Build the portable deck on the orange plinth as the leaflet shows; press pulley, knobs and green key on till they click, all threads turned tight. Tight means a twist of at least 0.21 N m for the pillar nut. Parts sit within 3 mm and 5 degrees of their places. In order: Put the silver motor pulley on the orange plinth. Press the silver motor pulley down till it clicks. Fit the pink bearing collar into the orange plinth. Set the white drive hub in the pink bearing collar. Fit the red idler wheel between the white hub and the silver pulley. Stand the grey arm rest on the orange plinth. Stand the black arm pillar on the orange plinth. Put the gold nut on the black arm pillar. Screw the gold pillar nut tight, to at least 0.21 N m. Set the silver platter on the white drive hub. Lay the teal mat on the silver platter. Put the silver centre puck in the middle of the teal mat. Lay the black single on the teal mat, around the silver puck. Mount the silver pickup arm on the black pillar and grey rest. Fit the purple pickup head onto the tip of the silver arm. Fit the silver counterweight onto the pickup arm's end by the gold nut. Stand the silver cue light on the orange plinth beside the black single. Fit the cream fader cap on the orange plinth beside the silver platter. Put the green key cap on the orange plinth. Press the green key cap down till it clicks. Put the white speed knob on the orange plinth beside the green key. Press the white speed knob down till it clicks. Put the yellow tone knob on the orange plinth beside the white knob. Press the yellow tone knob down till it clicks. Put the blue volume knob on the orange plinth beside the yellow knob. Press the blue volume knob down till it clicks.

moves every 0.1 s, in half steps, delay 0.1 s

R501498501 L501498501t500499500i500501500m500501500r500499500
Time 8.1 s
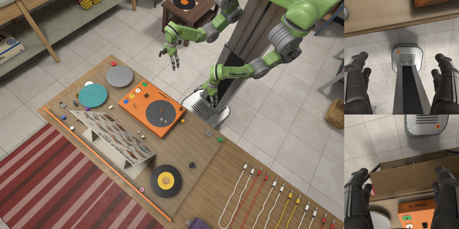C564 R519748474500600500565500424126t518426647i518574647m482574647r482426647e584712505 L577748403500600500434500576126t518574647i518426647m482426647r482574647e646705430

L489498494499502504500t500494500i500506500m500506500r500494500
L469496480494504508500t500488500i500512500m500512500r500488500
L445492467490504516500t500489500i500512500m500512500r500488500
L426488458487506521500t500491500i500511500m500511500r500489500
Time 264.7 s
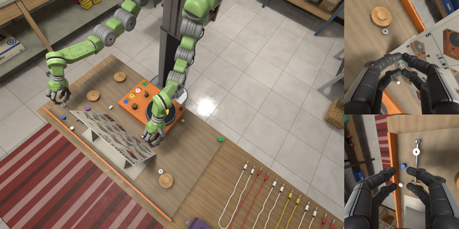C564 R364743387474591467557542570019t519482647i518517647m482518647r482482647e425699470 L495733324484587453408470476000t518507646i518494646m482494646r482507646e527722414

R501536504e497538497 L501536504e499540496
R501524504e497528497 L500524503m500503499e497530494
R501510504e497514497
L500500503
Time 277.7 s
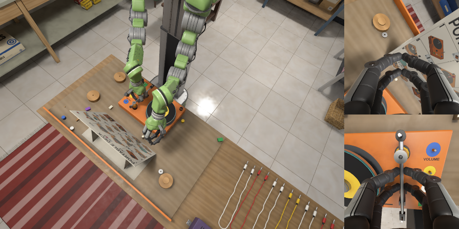C564 R474750399506600494422509562003t519491646i518510647m482510646r482491646e470704479 L495721324484587453408470476000t518507646i518494646m482494646r482507646e526711414

Rt500499500i500502500m500501500r500499500
Rt500498500i500502499m500502499r500498500
Rt500497500i500502499m500502499r500497500
Rt500496500i500503500m500504500r500496500
Ri500503500m500503500
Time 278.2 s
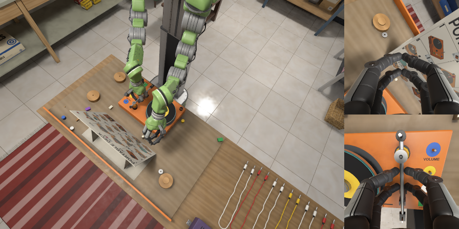C564 R474750399506600494422509562009t519488646i518513646m482513646r482488646e470704479 L495721324484587453408470476000t518507646i518494646m482494646r482507646e526711414

Rt500497500i500503500r500497500
Rm500502500
hold
hold
hold
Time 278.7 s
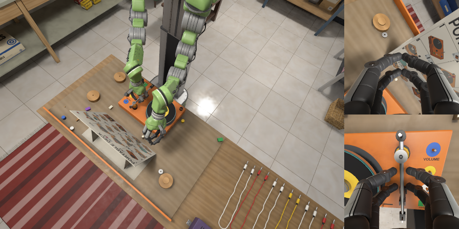C564 R474750399506600494422509562016t519484646i518516646m482517646r482484646e470704479 L495721324484587453408470476000t518507646i518494646m482494646r482507646e526711414

hold
R500480503t500494500i500506500m500506500r500493500
R499462504 Lr500496498
R489444503499502501500
R472442500499504504500
R439458496497508508500
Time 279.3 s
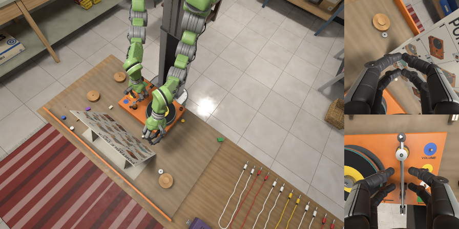C564 R473744399506600493422508562027t519479646i518522646m482522646r482478646e469700478 L495721324484587453408470476000t518507646i518494646m482493646r482506646e526711414

R409482492496512513500
R391496490493512516500
R387500489493514516500
R387500489493514516500 Lr500497499
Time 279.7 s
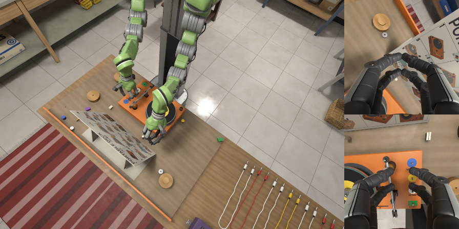C564 R457738397498599490426505567028t519478646i518522646m482522646r482477646e465697477 L495721324484587453408470476000t518507646i518494646m482493646r482506646e526711414

R388500490492514517500
R388500490490514516500
R388500490490514516500
R388500490490512516500
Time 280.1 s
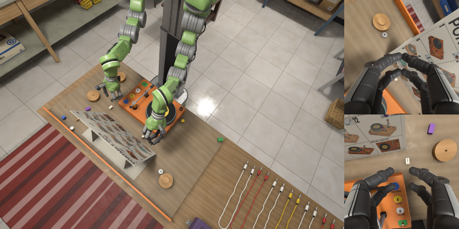C564 R430739393485598486434501575028t519478646i518522646m482522646r482477646e455698475 L496721324484587453408470476000t518507646i518494646m482494646r482507646e526711414

R390502489490512516500
R391502490490512516500
R397500490489512514500
R407500492489512514500
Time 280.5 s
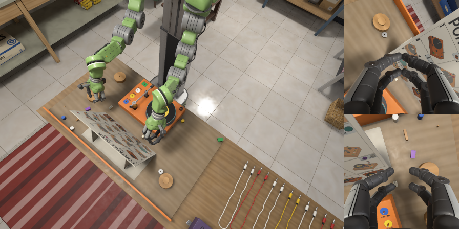C564 R410739391475595482440499580028t519478646i518522646m482522646r482477646e450698473 L495721324484587453408470477000t518507646i518494646m482494646r482507646e526711414

R419500493489510511500
R434498496492508508500
R449498497493506507500
R472500500
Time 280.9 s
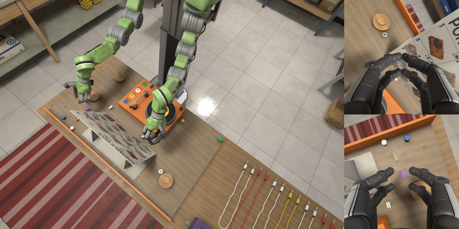C564 R393739389467592479446500584028t519478646i518522646m482522646r482477646e443698472 L495721324484587453408470476000t518507646i518494646m482494646r482507646e527711414

hold
R500498503
hold
hold
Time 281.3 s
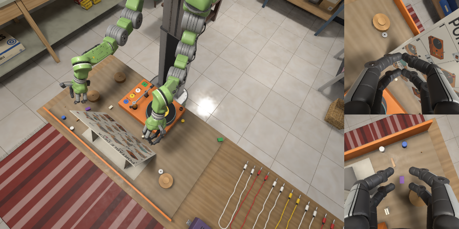C564 R389739388465591478447500585028t519478646i518522646m482522646r482477646e442698472 L495721324484587453408470476000t518507646i518494646m482494646r482507646e527711414

R500508503e499500499 L500506503e499508499
R500524503e499516499 L500522503e499522499
R500540503e499534499 L500540503e500536500
R500550503e499544499 L500550503e499544501
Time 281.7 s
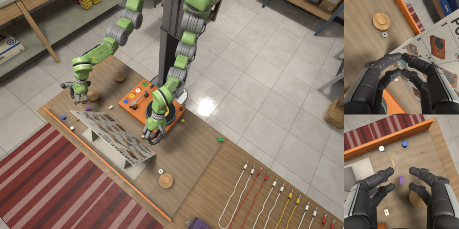C564 R389742388465591478447500585028t519478646i518522646m482522646r482477646e442699472 L496723324484587453408470477000t518507646i518494646m482494646r482507646e527713414

R500544503e499540499 L500544503e499542499
R501540504e499538499 L499540504e499540499
R501534504e500536497 L499534504e497538497
R499536504e499538496 L500536506e497538497
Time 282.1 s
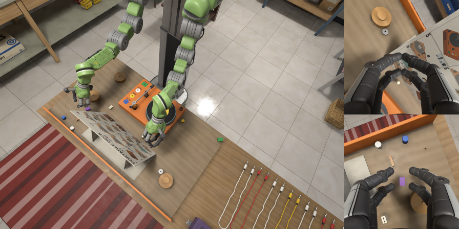C564 R389751388465591478447500585028t519478646i518522646m482522646r482477646e442708472 L495733323484587453408470476000t518507646i518494646m482494646r482507646e527722414

R499536504e499538496 L501534504e499538496
R500528503e499534496 L500528503e497534494
Re499520496 L500512503e497518494
R500500503 L500502503
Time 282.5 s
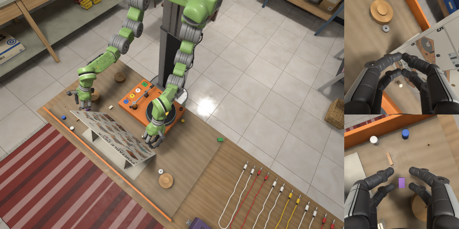C564 R389759388465591478447500585028t519478646i518522646m482522646r482477646e442717472 L495741324484587453408470476000t518507646i518494646m482494646r482507646e527731414

Li500503498
hold
hold
R500518503
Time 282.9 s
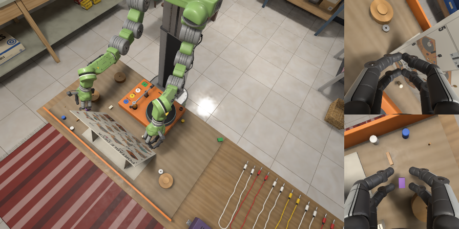C564 R389759388465591478447500585028t519478646i518522646m482522646r482477646e442717472 L496741324484587453408470476000t518507646i518494646m482494646r482507646e527730414

R500536503
R500548503
R500544503499500501500
R501536504
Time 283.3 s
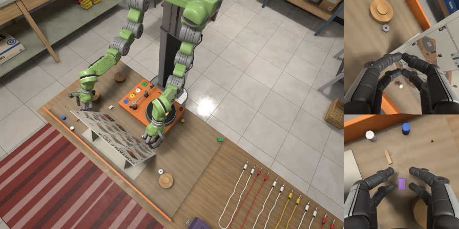C564 R389765388465591478447500585028t519478646i518522646m482522646r482477646e442720472 L495741324484587453408470476000t518507646i518494646m482494646r482507646e527730414

R501528504
hold
R500506503
hold
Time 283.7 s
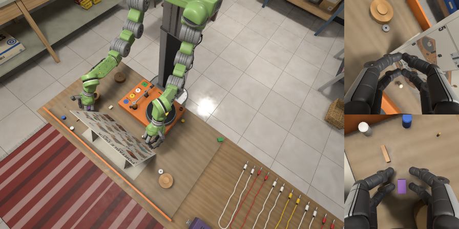C564 R389771388464591477447500585028t519478646i518522646m482522646r482477646e443723473 L496741324484587453408470476000t518507646i518494646m482494646r482507646e527730414

hold
Rt500501500i500498500m500498500r500501500
Rt500507500i500492500m500492500r500507500
R499500504t500505500i500495500m500495500r500505500
Rt500504499i500492498m500492498r500507498 Li500504499
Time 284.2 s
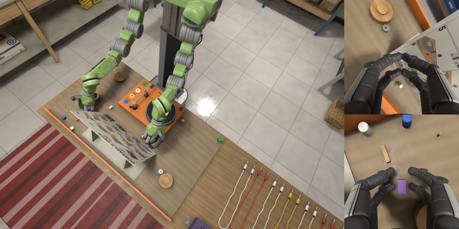C564 R389771388464591477447500585021t519482646i518519647m482520647r482480646e443723473 L495741324484587453408470476000t518507646i518494646m482494646r482507646e527730414

Rt500511496i500483493m500482493r500517494
Rt500517493i500475488m500474488r500525489
Rt500516493i500478489m500475488r500524489
Rt500509496i500487494m500476489
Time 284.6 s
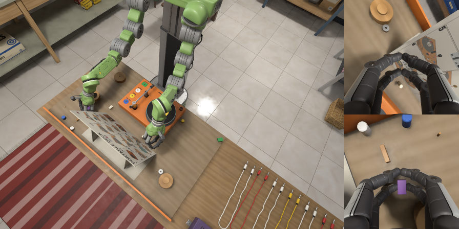C564 R389772388464591477447500585000t519492643i518504641m482514645r482486645e443723473 L495741324484587453408470476000t518507646i518494646m482494646r482507646e527730414

Rt500503499i500496499m500485494r500515494
Rt500495502i500506503m500495499r500505499
Rt500492502i500511504m500499500r500501500
Rt500493502r500501500
Rt500503499i500497499m500489496r500511496
Rt500513495i500483492m500478490r500521491
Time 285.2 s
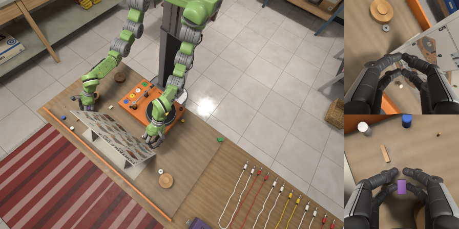C564 R389771388464591477447500585010t519486645i518511644m482515646r482484646e443723473 L496741324484587453408470476000t518507646i518494646m482494646r482507646e527730414

Rt500515493i500479489m500475488r500524488
Ri500485492
Rt500502499i500496499m500485494r500515494
Rt500494502i500506503m500495498r500505499 Lr500496499
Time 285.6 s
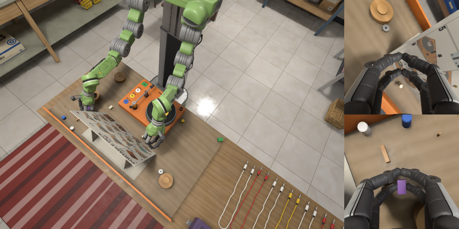C564 R389772388464591477447500585000t519493642i518504641m482514645r482486645e443723473 L495741324484587453408470476000t518507646i518494646m482494646r482507646e527730414

Rt500491503i500511504m500499500r500501500
Rt500493502i500510503
Rt500503499i500497499m500488496r500511496
Rt500513495i500483492m500478490r500521490
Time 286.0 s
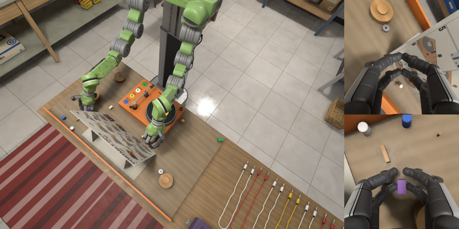C564 R389771388464591477447500585011t519485645i518512644m482515646r482484646e443723473 L496741324484587453408470476000t518507646i518494646m482493646r482506646e527730414

Rt500515493i500479489m500475487r500525488
Rt500510495i500485492m500476488r500524488
Rt500502499i500497498m500485493r500515493
Rt500495502i500507503m500495498r500505498
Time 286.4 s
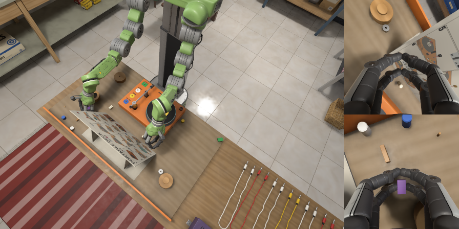C564 R389772388464591477447500585000t519492642i518503641m482514645r482486645e443723473 L495741324484587453408470476000t518507646i518494646m482493646r482506646e527730414

Rt500492503i500511504m500499500r500501500 Lm500504498
hold
Rt500502499i500497499m500489496r500511496
Rt500512495i500483492m500479490r500521490
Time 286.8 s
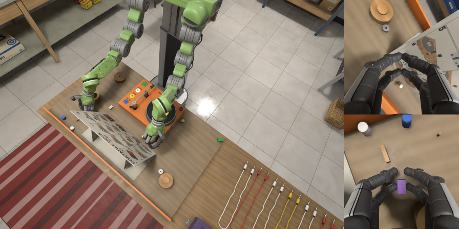C564 R389771388464591477447500585012t519485645i518513644m482515646r482484646e443723473 L496741324484587453408470476000t518507646i518494646m482493646r482506646e527730414

Rt500515493i500479489m500475488r500525488
Rt500510495i500485492m500476488
Rt500505498i500492497m500480491r500520492 Lr500497498
Rt500498501i500502501m500490496r500510496
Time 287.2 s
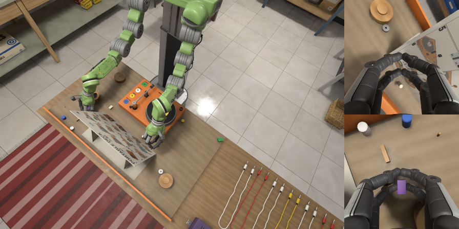C564 R389772388464591477447500585000t519492642i518503640m482514645r482486645e443723473 L495741324484587453408470476000t518507646i518494646m482493646r482506646e527730414

Rt500491503i500511505m500499500r500501500
Ri500511504
Rt500497501i500504502m500494498r500506498
Rt500509497i500489495m500484493r500517493
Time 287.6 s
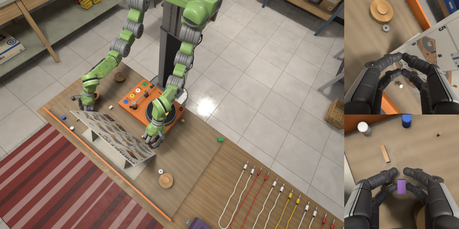C564 R389771388464591477447500585012t519485645i518512645m482515646r482484646e443723473 L496741324484587453408470476000t518507646i518494646m482494646r482507646e527730414

Rt500516493i500478489m500475488r500525488
Ri500481490m500476488
Rt500506498i500492496m500480491r500520491
Rt500498501i500502501m500490496r500510496
Rt500492503i500511504m500499500r500501500
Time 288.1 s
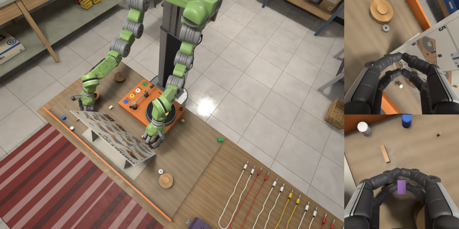C564 R389772388464591477447500585000t519492643i518503641m482514645r482486645e443723473 L495741324484587453408470476000t518507646i518494646m482494646r482507646e527730414

Ri500511504
Rt500497501i500504502m500494498r500506498
Rt500508497i500489495m500483493r500517493
Rt500515493i500479489m500475488r500525488
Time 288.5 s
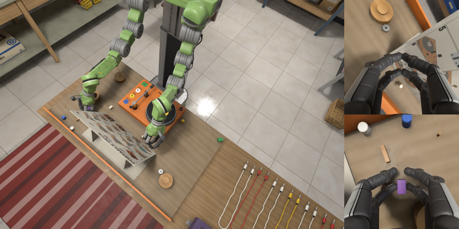C564 R389771388464591477447500585010t519486645i518512644m482515646r482485646e443723473 L496741324484587453408470476000t518507646i518494646m482494646r482507646e527730414

hold
Rt500506497i500492496m500480490r500520490
Rt500498501i500502502m500490496r500510496
R500494503t500492503i500511505m500499500r500501500
R500478503t500492503r500501500
R501458504t500497501i500504501m500494498r500506498
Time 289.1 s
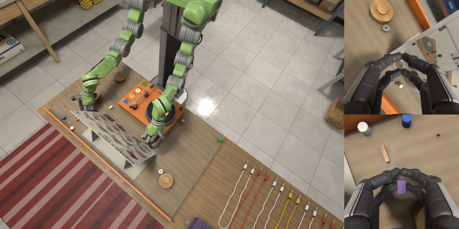C564 R389771388464591477447500585000t519490643i518506642m482515646r482485645e443723473 L496741324484587453408470476000t518507646i518494646m482494646r482507646e527730414

R507438504501494499500t500508497i500489495m500483493r500517493
R517424506503486497500t500516493i500479489m500475487r500525488 L504498504
R535414507504478499500 L524502510504500499500
R557414511504476499500t500506497i500492496m500480490r500520490 L550506518507500499500
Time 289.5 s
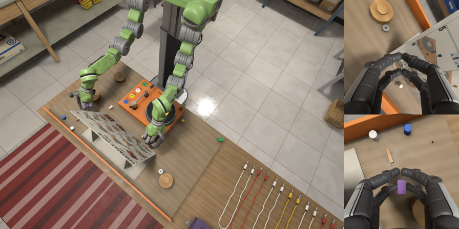C564 R390760388466591476443500582000t519492643i518504641m482514645r482485645e443719473 L496741324484587453408470476000t518507646i518494646m482494646r482507646e527730414

R579422514504474496500t500498501i500502501m500490496r500510496 L574512525510500496500
R595436516504474496500t500492503i500511505m500499500r500501500 L591516528513500496500
R603450516504472496500t500492503m500499500 L602518531516500496500
R609460516503472497500t500497501i500504502m500494498r500506498 L609520532517500494500
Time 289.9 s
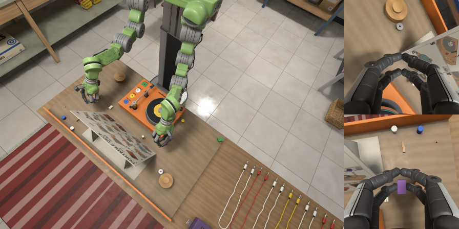C564 R405745390472592473429499571000t519490644i518506642m482514645r482485645e448715475 L509744328485590458407473475000t518507646i518494646m482494646r482507646e533732416

R610470517503472497500t500508497i500489495m500483493r500517493 L610522534518500493500
R613478517503474497500t500516493i500479489m500475488r500525488 L612522535517500492500
R613482517503474497500 L612520535517500492500
R613486517503472497500t500506497i500492496m500480491r500520491 L612520535518500493500
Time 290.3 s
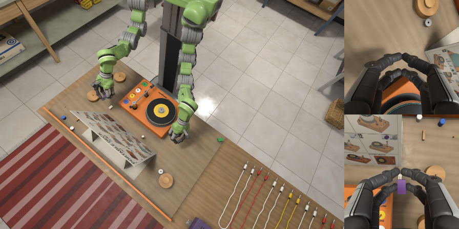C564 R427738393478593469417499556000t519492643i518504641m482514645r482485645e457714480 L532749334489594469406480472000t518507646i518494646m482494646r482507646e543732419

R613490517501472499500t500498500i500502501m500490496r500511496 L610520534517500494500r500497499
R616494517500472497500t500491503i500511505m500499500r500501500 L610522534517500494500
R616496517500472497500i500511504 L610522534518500493500
R615498518500472497500t500497501i500504502m500494498r500506498 L610520534517500492500
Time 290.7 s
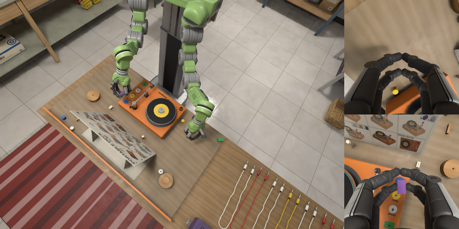C564 R451736396485593466408500539000t519489643i518506642m482515646r482485646e465715485 L555753341493598480405487471000t518507646i518494646m482494646r482507646e552729421

R613498517499474499500t500509497i500489495m500483493r500517493 L607520534516500493500
R613498517499474499500t500516493i500479489m500475488r500525488 L605520534516498493500
R613500517497472500500m500476488 L595516530514500494500
R612500518497472500500t500506497i500492496m500480490r500520490 L582514525511500494500
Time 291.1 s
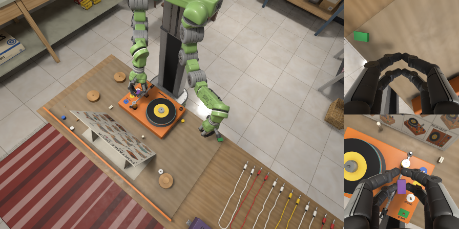C564 R475735399492592463402500521000t519492643i518504641m482514646r482485646e473717488 L577758348497600492405494469000t518507646i518494646m482494646r482507646e560725422

R609498518496474499500t500498501i500502501m500490496r500511496 L565512523510500496500
R605498517496476499500t500491503i500511505m500499500r500501500 L552508518507500496500
R595500516496478499500i500511504 L530502513
R582500514497480500500t500497501i500504502m500494498r500506498 Le499452507
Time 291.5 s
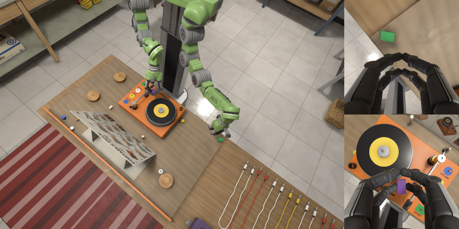C564 R498735401499591460400500502000t519490644i518506642m482515646r482485646e480718491 L592761352499600499405499469000t518507646i518494646m482494646r482507646e565722422

R566500513497484500500t500509497i500489495m500483493r500517493 Li500503499e496454507
R552498510497486500500t499516493i500478489m500475487r500525487
R530498507i500481490
R510498504t500506497i500492496m500480490r500520490
